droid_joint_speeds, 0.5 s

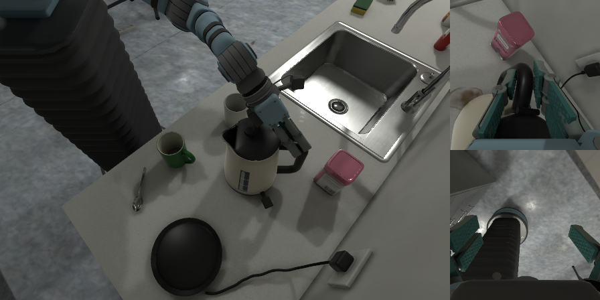R joints 69 0 46 0 -115 0, 553 -211 216, 0 0 -100, 0 -100 0, 120. L joints 23 62 64 26 -62 -96, 415 731 193, 37 63 -69, 87 2 48, 24. Torso joints 490. Camera 681 564 658, -47 0 -88, 0 100 0

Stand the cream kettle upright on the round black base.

[0.00, 0.00, 0.00, 0.00, 0.00, 0.00, 0.00, -0.24, 0.08, 0.34, -0.22, -0.50, 0.78, 1.00, 0.000]
